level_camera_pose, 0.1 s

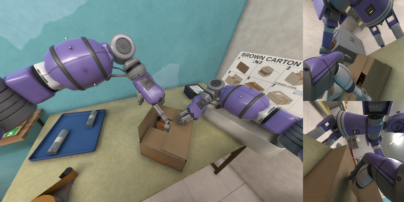R 131 360 319, -66 75 7, -40 -27 -87, 0, tips 9 44 120, 21 43 123, 6 44 68, -10 42 60. L 8 259 291, 17 95 27, -68 -8 73, 80, tips 31 17 121, 22 -123 116, 6 -34 78, -9 -31 73. Base. Camera 481, 0 60 80, 100 0 0
R533590330434575507460473413000t500500500i500500500m500500500r500500500 L502565323517595527432492573080t500500500i500500500m500500500r500500500 B500500500

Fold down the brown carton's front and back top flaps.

R533591330434575507460473413000t502498501i500507502m500500499 L501567322522595524453489587080t499500500
